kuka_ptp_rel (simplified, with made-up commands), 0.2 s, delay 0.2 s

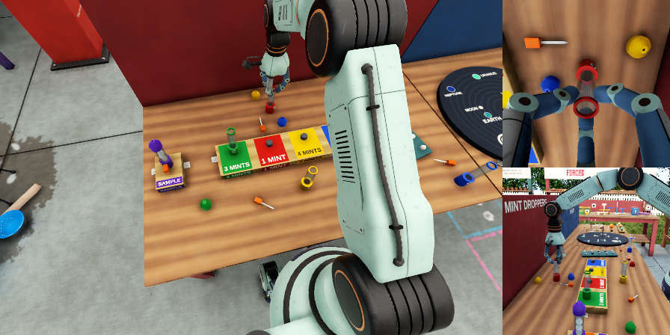R joints 2 46 67 0 61 31, 617 -28 110, -1 0 -100, 84 -55 0, 20, tips 0 -18 146, 15 9 145, -17 9 146. Torso joints 292. Base. Head -14 62. Camera 34 194 685, 45 -11 -88, -24 -97 0

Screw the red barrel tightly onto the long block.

PTP_REL {A1 -0.12, A2 -1.50, A3 0.87, A4 -0.04, A5 0.61, A6 -2.79}
GRIP(4.9)
